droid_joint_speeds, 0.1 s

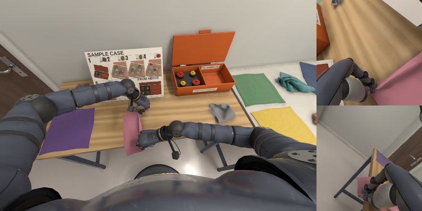R joints 26 36 -77 111 65 -31 -38, 283 49 877, 0 34 -94, -2 94 34, 0, tips 13 38 125, 23 45 124, 6 48 126, -10 43 56, -22 42 51. L joints 66 22 -97 80 78 -56 -30, 491 47 875, 0 34 -94, -1 94 34, 0, tips 13 -42 124, 24 -46 124, 6 -49 126, -10 -43 56, -22 -42 51. Torso joints 829. Base. Head -8 58. Camera 118 -10 1525, 52 -7 -85, -14 -99 0

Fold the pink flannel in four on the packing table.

[0.00, 0.02, -0.01, 0.00, 0.04, 0.02, -0.04, 1.00, -0.003, -0.018, 0.018, 0.002, 0.012, 0.010, 0.004, 0.017, 0.013, 0.000, 0.000, 0.000, 0.000, 0.000, 0.000, -0.01, -0.01, 0.00, -0.01, -0.01, 0.01, 0.00, 1.00, -0.001, 0.016, 0.025, 0.010, -0.019, 0.010, -0.001, -0.012, 0.010, 0.000, 0.000, 0.000, 0.000, 0.000, 0.000, 0.000, 0.000, 0.000, 0.00, 0.00, 0.00]
